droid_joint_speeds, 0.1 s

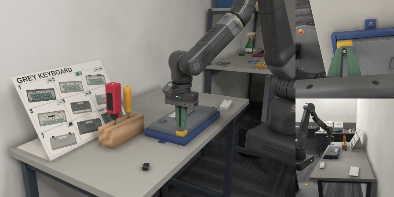R joints -70 34 96 0 50 144, 270 397 74, 0 0 -100, 96 27 0, 8. Torso joints 424. Base. Camera -374 1085 448, 74 -61 -28, -64 -77 -2

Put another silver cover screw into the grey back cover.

[0.00, 0.08, 0.03, 0.00, -0.10, 0.00, 0.96, 0.000, 0.000, 0.000, 0.00]
